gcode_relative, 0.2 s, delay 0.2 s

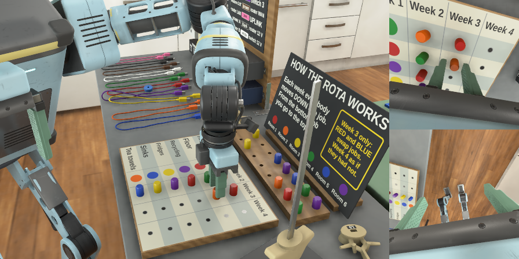R 492 -109 1043, 0 0 -100, 0 -100 0, 110. L 520 284 793, 0 0 -100, 87 -50 0, 30. Base. Camera 917 -196 1307, -60 62 -51, 72 69 -1

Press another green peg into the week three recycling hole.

T2 G91 G1 X26.5 Y29.8 Z9.1
